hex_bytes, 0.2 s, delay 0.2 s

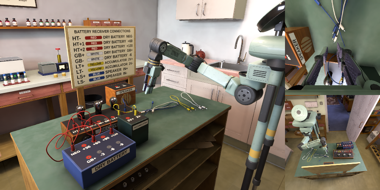R 27 332 991, -22 97 8, 61 20 -77, 25. Base. Camera 482, 0 35 94, 100 -1 0

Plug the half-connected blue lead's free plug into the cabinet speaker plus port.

A4C79698C7177FC4C6CB0800800800
